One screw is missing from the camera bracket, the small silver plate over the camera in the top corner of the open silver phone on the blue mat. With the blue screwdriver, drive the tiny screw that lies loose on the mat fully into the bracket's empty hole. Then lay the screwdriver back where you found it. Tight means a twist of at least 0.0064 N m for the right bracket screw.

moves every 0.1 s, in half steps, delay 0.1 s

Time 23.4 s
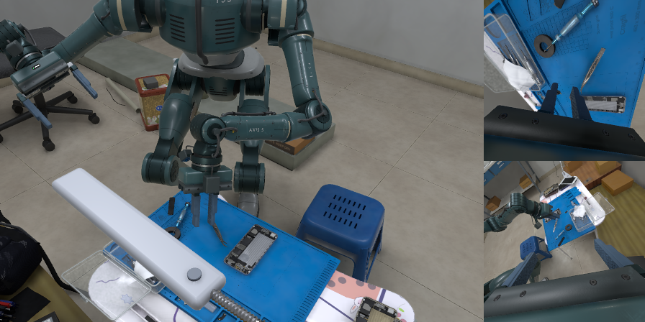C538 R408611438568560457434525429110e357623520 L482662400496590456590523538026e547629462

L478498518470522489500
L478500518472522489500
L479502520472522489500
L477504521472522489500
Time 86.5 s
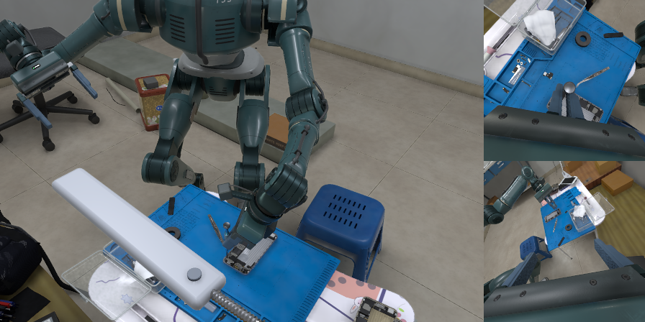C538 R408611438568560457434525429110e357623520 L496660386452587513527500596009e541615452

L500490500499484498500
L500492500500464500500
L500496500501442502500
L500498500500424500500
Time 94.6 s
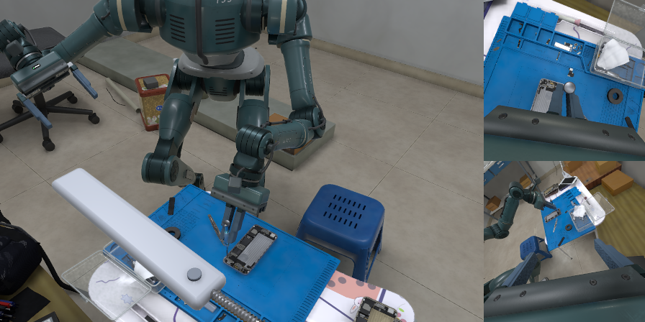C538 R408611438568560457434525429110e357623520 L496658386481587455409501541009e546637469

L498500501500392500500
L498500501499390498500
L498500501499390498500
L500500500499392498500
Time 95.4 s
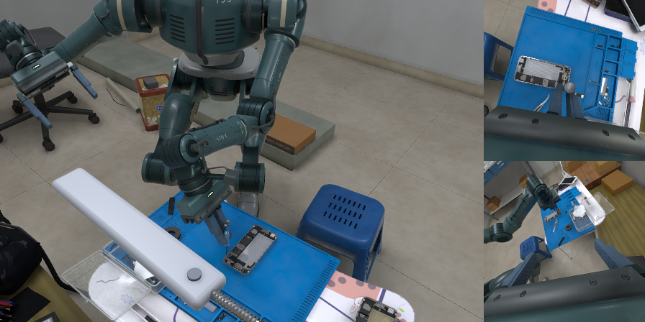C538 R408611438568560457433525429110e357623520 L496659387543587476450501413009e511628463

L499502498500462500500
L501504498500480500500
L502506499
L500506500
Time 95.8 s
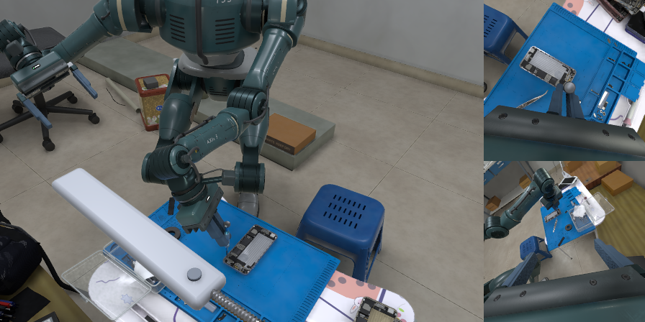C538 R408611438568560457434525429110e357623520 L496659386548587488473501404009e506618459

L500506500
hold
hold
L500502500
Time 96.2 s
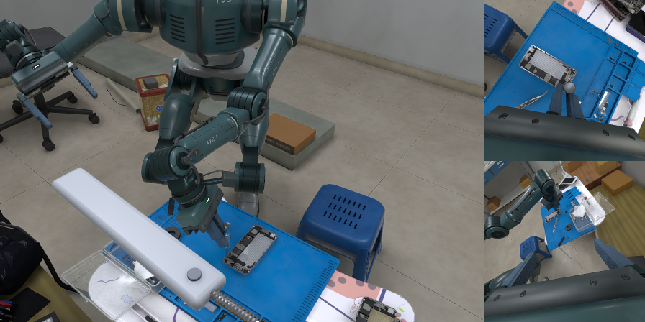C538 R408611438568560457434525429110e357623520 L496660386548587488473501404009e506618459

hold
L500502500500502500500
L500502500500506500500
L500502500500510500500
L502502499500514500500
L502502499500520500500
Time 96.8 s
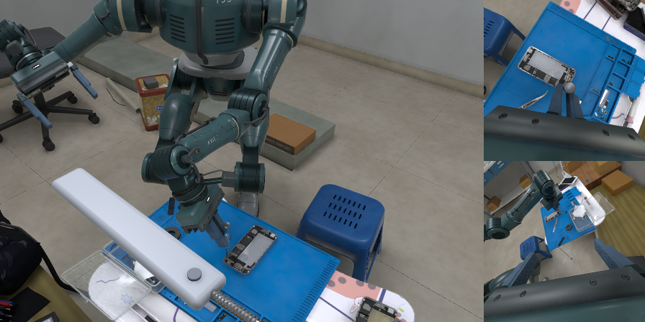C538 R408611438568560457434525429110e357623520 L496660386547587485468501405009e506619460

L502502499500524500500
L500502500500530500500
L500502500500534500500
L501502502500536500500
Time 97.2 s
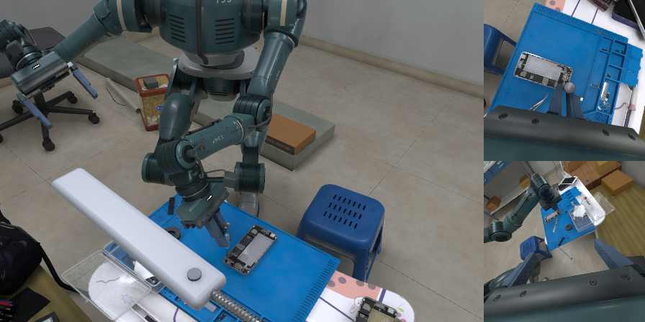C538 R408611438568560457434525429110e357623520 L496660386544587476451501413009e509625462

L501502502500536500500
L500502500502540499500
L500502500502542499500e538526510
L502502499500544500500
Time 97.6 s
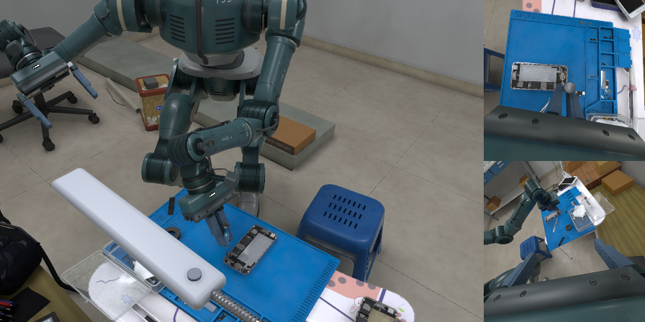C538 R408611438568560457434525429110e357623520 L496660386537587467432501427009e514632466

L502502499500546500500
L502500499501548502500
L500500500500550500500
L500500500500554500500
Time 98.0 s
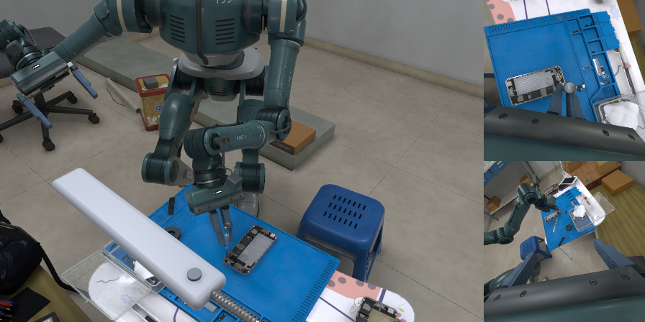C538 R408611438568560457434525429110e357623520 L496660386522587456410501457009e523637469

L500500500500558500500
L502500499500560500500
L502500499500562500500
L502500499500562500500
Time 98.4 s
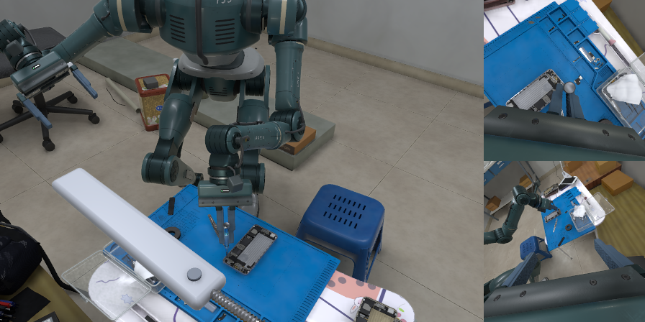C538 R408611438568560457434525429110e357623520 L496660386502587451400501498009e533640471

L502500499500562500500
L499500498500562500500
L501500498500562500500
L501500498500560500500
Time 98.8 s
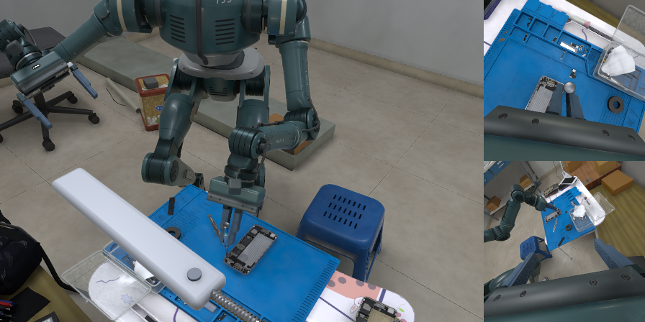C538 R408611438568560457434525429110e357623520 L496660386481587455409501542009e543639471

L502500499500556500500
L500500500500556500500
L500500500500556500500
L500500500500554500500
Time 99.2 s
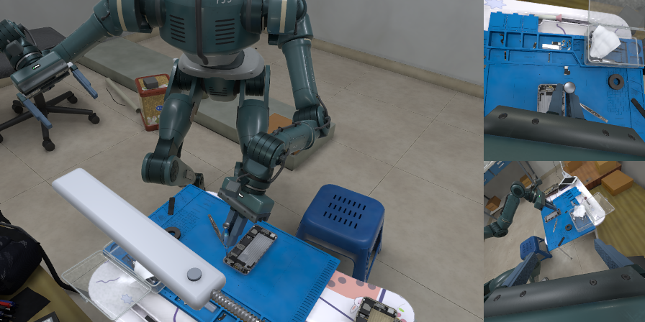C538 R408611438568560457434525429110e357623520 L496660386466587465430501571009e549636468

L500500500500554500500
L500500500500556500500
L502500499500556500500
L500500500500554500500
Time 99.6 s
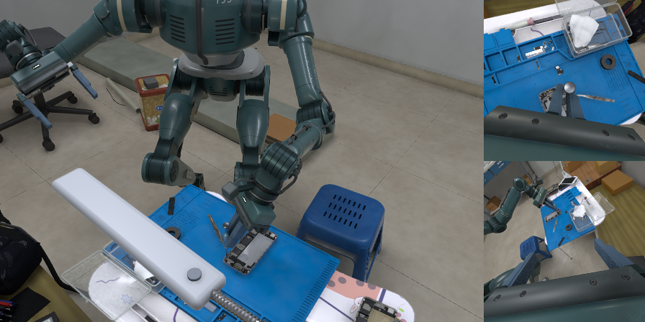C538 R408611438568560457434525429110e357623520 L496660386454587484467500595009e550630463

L500500500500552500500
L500500500500548500500
L500500500500544500500
L500500500499538498500
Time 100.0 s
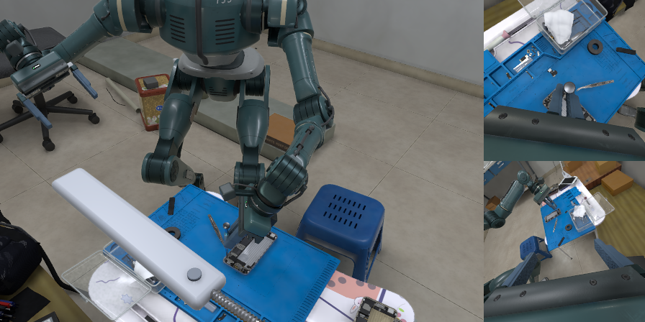C538 R408611438568560457434525429110e357623520 L496660386451587502503500600009e547623457

L500500500498530499500
L500500500498522501500
L500500500500516500500
L499498498500510500500
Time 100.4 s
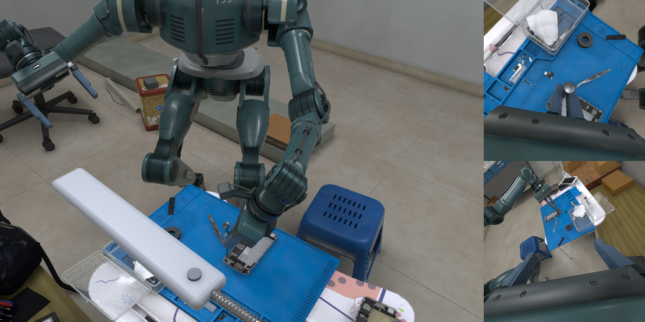C538 R408611438568560457434525429110e357623520 L496660386452587511523501597009e543617453

L499494498500506500500
L500492500500492500500
L501492502500474500500
L501494502500452500500
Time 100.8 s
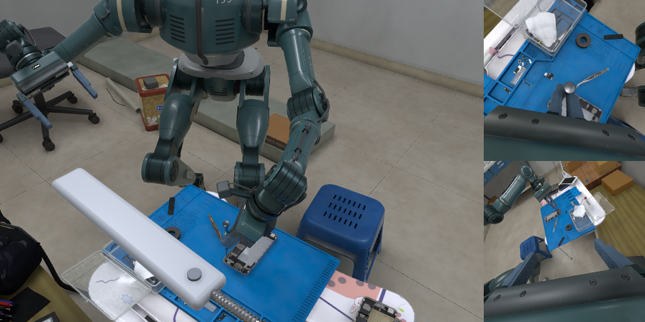C538 R408611438568560457434525429110e357623520 L496659386452587512525500597009e542615452

L500496500500432500500
L500498500500416500500
L500500500502402499500
L498500501502394501500
